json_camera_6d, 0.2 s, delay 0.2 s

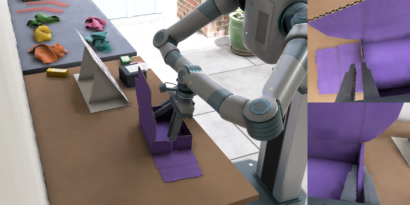R -12 59 1679, -84 54 9, -24 -50 83, 9. L 69 127 1447, -23 86 45, -26 -50 82, 13. Base. Camera 959, -1 -85 -52
{"right": {"position": [-0.012, 0.059, 1.679], "rotation": [-0.494, -0.672, -0.553, -0.242, -0.504, 0.829], "gripper": 0.009}, "left": {"position": [0.069, 0.127, 1.447], "rotation": [-0.937, -0.067, -0.341, -0.264, -0.501, 0.824], "gripper": 0.013}, "base": [0.000, 0.000, 0.000]}

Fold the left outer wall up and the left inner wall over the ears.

{"right": {"position": [-0.012, 0.060, 1.679], "rotation": [-0.495, -0.671, -0.552, -0.244, -0.503, 0.829], "gripper": 0.004}, "left": {"position": [0.106, 0.181, 1.363], "rotation": [-0.965, 0.122, -0.234, -0.263, -0.500, 0.825], "gripper": 0.000}, "base": [0.000, 0.000, 0.000]}
